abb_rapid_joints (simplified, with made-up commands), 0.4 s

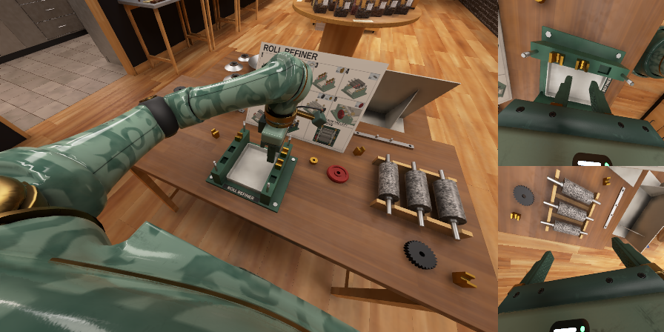R joints 132 65 -102 98 -119 109 -125, 524 -382 1145, 33 1 -94, 79 54 28, 110. L joints 76 24 -65 106 127 -141 40, 456 84 951, 1 0 -100, -100 -1 -1, 34. Torso joints 294. Base. Camera 149 25 1319, 53 23 -82, 40 -92 0
T_ROB_R: MoveAbsJ [132.1,64.8,-101.5,98.4,-119.0,109.2,-124.8], v10, fine, tool0;
T_ROB_R: g_MoveTo 110.0;
T_ROB_L: MoveAbsJ [76.2,23.9,-64.6,105.8,127.5,-140.9,39.5], v10, fine, tool0;
T_ROB_L: g_MoveTo 33.6;
Set_torso [294.0];
Set_base [0.0,0.0,0.0];

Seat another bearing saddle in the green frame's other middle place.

T_ROB_R: MoveAbsJ [132.1,64.9,-101.6,98.3,-119.0,109.2,-125.0], v400, fine, tool0;
T_ROB_L: MoveAbsJ [76.3,23.7,-64.7,105.7,127.5,-141.0,39.6], v400, fine, tool0;
Set_base [-0.2,38.2,9.9];
